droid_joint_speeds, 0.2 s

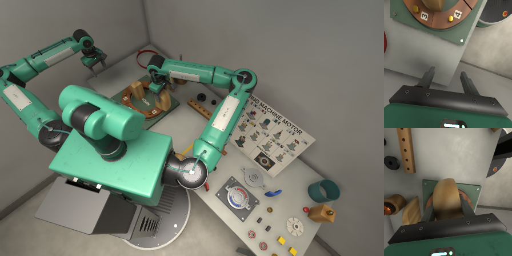R joints 102 18 -94 109 -79 86 13, 471 17 199, 0 0 -100, -97 23 0, 53. L joints 91 68 -86 103 91 -94 -75, 555 422 173, 0 0 -100, -94 34 0, 65. Torso joints 572. Base. Camera -103 -266 1015, 47 9 -88, 26 -97 4

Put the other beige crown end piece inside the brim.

[-0.14, -0.64, -0.10, -0.72, -0.11, -0.09, 0.54, 0.61, 0.00, 0.00, 0.00, 0.00, 0.00, 0.00, 0.01, 0.41, 0.000, 0.000, 0.000, 0.00]
